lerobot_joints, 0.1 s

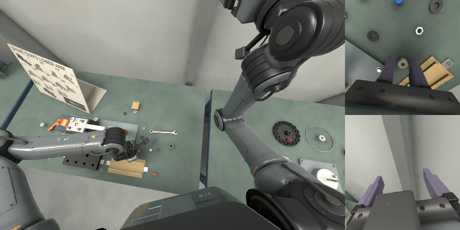R joints 44 5 -5 135 8 -98 -1, 538 -240 568, 99 0 -14, 0 -100 0, 94. L joints 83 41 -119 134 -68 -27 -82, 260 185 24, 0 1 -100, -99 -16 0, 32. Torso joints 477. Base. Camera 211 -11 721, 30 -7 -95, -21 -98 0
{"right_j1.pos": 44.3, "right_j2.pos": 5.1, "right_j3.pos": -4.8, "right_j4.pos": 135.4, "right_j5.pos": 7.6, "right_j6.pos": -97.7, "right_j7.pos": -0.8, "right_grip.pos": 100, "left_j1.pos": 82.9, "left_j2.pos": 40.7, "left_j3.pos": -119.0, "left_j4.pos": 133.8, "left_j5.pos": -68.4, "left_j6.pos": -26.9, "left_j7.pos": -81.5, "left_grip.pos": 34, "t1.pos": 477.0, "forward.pos": 0.0, "left.pos": 0.0, "turn_left.pos": 0.0}

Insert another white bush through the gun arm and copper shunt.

{"right_j1.pos": 44.3, "right_j2.pos": 5.1, "right_j3.pos": -4.8, "right_j4.pos": 135.4, "right_j5.pos": 7.6, "right_j6.pos": -97.7, "right_j7.pos": -0.7, "right_grip.pos": 100, "left_j1.pos": 82.9, "left_j2.pos": 40.7, "left_j3.pos": -119.0, "left_j4.pos": 133.8, "left_j5.pos": -68.4, "left_j6.pos": -26.8, "left_j7.pos": -81.5, "left_grip.pos": 3, "t1.pos": 477.0, "forward.pos": 0.1, "left.pos": 0.1, "turn_left.pos": 0.0}
